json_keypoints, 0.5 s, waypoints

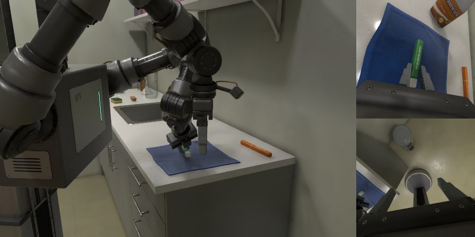R 454 -49 1135, 0 0 -100, 0 -100 0, 110. L 370 335 967, 1 64 -77, 84 41 35, 21. Base. Camera 466 -764 1392, -10 96 -26, 99 10 -2
{"right": {"points": [453.9, -49.2, 1255.4, 453.9, 15.8, 1135.4, 453.9, -114.2, 1135.4]}, "left": {"points": [368.7, 258.2, 1059.1, 387.6, 343.3, 974.1, 352.8, 326.5, 959.5]}, "base": [0.0, 0.0, 0.000]}

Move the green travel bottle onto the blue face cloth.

{"right": {"points": [454.7, -48.3, 1255.4, 454.7, 16.7, 1135.4, 454.6, -113.3, 1135.4]}, "left": {"points": [361.6, 250.4, 1033.4, 376.7, 333.9, 946.9, 348.5, 320.0, 935.1]}}
